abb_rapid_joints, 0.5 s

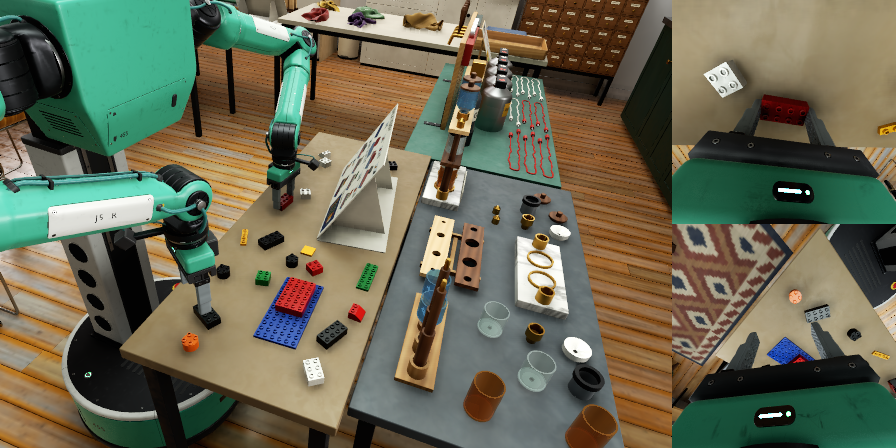R joints 92 58 -113 130 76 -74 16, 417 -249 896, 0 -1 -100, -85 53 0, 77. L joints 41 69 -91 130 -136 68 66, 302 300 739, 0 -1 -100, -8 -100 1, 62. Torso joints 660. Base. Camera 824 -684 1475, -27 76 -59, 92 38 8
T_ROB_R: MoveAbsJ [91.6,58.1,-113.1,130.0,76.0,-73.5,16.0], vmax, fine, tool0;
T_ROB_R: g_MoveTo 77.4;
T_ROB_L: MoveAbsJ [41.0,69.1,-90.8,130.4,-135.7,68.0,65.9], vmax, fine, tool0;
T_ROB_L: g_MoveTo 62.4;
Set_torso [659.9];
Set_base [0.0,0.0,0.0];

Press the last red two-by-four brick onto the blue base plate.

T_ROB_R: MoveAbsJ [91.6,58.1,-113.1,129.8,76.1,-73.5,15.8], vmax, fine, tool0;
T_ROB_L: MoveAbsJ [44.3,65.9,-89.4,131.2,-132.2,72.6,61.8], vmax, fine, tool0;
T_ROB_L: g_MoveTo 52.9;
Set_base [0.0,-0.1,0.0];
